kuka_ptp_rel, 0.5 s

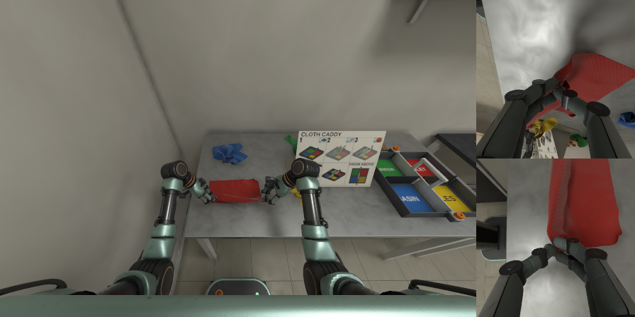R joints 10 -1 101 28 -109 10, 465 -121 909, 0 47 -88, 100 0 0, 0, tips 0 -9 146, 12 5 147, -12 6 146. L joints 11 -2 95 27 -104 -152, 477 119 884, 2 -47 -88, 94 31 -15, 0, tips 0 5 145, 12 -5 148, -12 -6 145. Torso joints 792. Base. Head 0 49. Camera 131 0 1551, 66 0 -75, 0 -100 0

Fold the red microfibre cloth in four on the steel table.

R: PTP_REL {A1 -0.34, A2 0.05, A3 0.29, A4 0.04, A5 0.06, A6 -0.03}
L: PTP_REL {A1 -0.08, A2 -0.01, A3 0.12, A4 0.02, A5 -0.17, A6 0.12}
